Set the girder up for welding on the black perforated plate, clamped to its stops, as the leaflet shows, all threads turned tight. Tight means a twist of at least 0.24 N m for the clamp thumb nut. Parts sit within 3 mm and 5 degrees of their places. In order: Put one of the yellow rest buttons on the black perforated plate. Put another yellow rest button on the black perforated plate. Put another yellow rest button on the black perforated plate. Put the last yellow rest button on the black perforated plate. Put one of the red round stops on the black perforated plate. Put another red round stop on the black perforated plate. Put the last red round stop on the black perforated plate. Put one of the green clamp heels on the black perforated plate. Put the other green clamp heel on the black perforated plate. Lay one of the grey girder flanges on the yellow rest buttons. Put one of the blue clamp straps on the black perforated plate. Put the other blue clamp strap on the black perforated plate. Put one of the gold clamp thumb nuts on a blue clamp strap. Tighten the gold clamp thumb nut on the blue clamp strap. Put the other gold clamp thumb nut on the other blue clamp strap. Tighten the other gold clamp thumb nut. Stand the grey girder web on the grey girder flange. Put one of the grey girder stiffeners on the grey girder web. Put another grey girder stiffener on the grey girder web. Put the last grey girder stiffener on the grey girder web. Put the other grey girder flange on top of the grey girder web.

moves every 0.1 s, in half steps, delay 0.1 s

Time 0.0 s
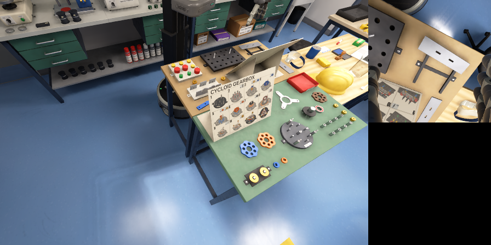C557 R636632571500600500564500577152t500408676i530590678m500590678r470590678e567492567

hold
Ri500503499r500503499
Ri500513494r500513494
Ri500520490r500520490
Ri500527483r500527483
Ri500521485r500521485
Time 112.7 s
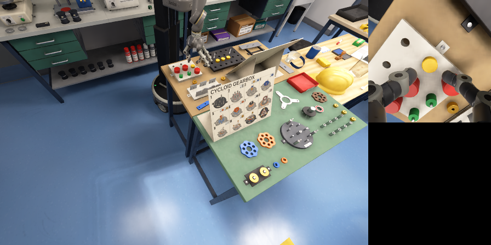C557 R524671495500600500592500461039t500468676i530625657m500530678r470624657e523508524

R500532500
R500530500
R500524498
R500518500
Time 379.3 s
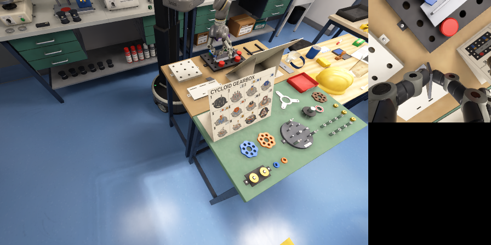C557 R564649492510599498599490487000t500490675i530596676m500511677r470595676e535498544

R575502603502444500500
R577506603502444500500
R575508599502444500500
R561512584502452500500
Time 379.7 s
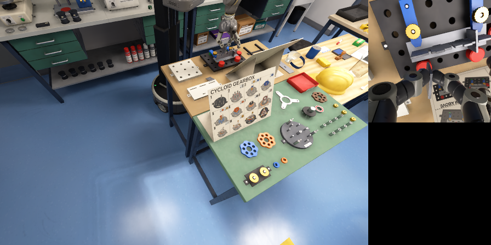C557 R581650514510599503595490530000t500490675i530596676m500511677r470595676e540496551

R543518561500468500500
R525518534500482500500
R511510512
R502500502502498498500
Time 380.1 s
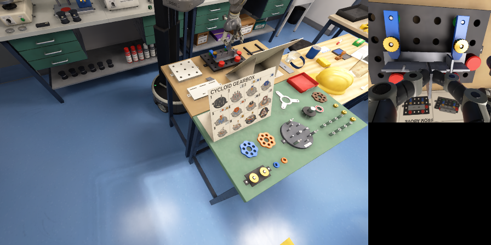C557 R587653523509600504589490545000t500490675i530596676m500511677r470595676e545498552

hold
hold
R498506498504502497500
R497514496506502497500
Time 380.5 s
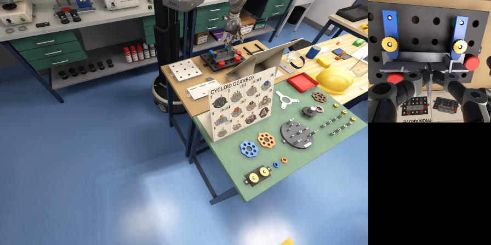C557 R587653523510599506588488545000t500490675i530596676m500511677r470595676e543498550

R497522496504500497500
R500526500502500498500
R502526500
R500524500
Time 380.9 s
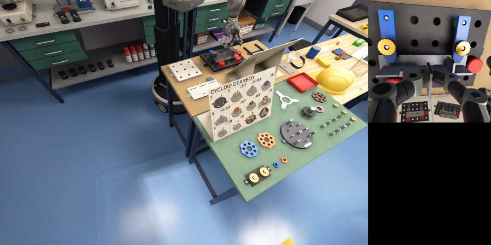C557 R587659523512599508588486545000t500490675i530596676m500511677r470595676e544502545

R500522500
R500520500
R500520500
R500520500
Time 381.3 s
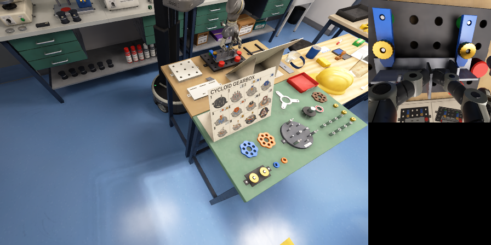C557 R587664523512599507588486545000t500490675i530596676m500511677r470595676e546505542

R500516500
R500512500
R500506500
R500502500
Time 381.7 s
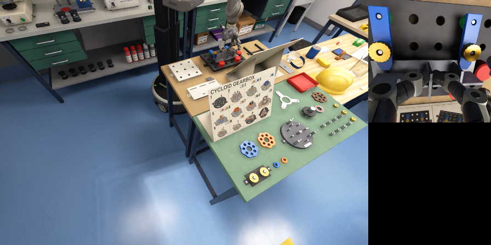C557 R587667523512599507588486545000t500490675i530596676m500511677r470595676e547507540

hold
hold
Rt500512494m500479490
Rt500499500m500499500
Rt500499500m500501500
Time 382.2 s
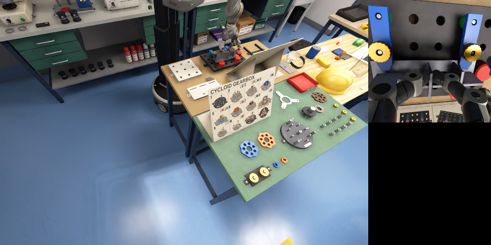C557 R587667523512599507588486545000t500488675i530596676m500511678r470595676e547507540

Rt500498500m500502500
Rt500497500m500503500
Rt500493500i500508496m500506500r500508496
Rt500492500i500517490m500506500r500517491
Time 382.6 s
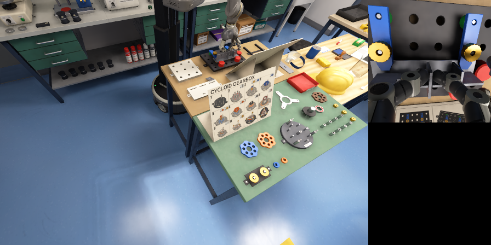C557 R587667523512599507588486545008t500485675i530598675m500516678r470597675e547507540

Rt500494500i500517490m500503500r500517490
Ri500515489m500501500r500516489
Ri500513490r500514490
Ri500510492r500510492
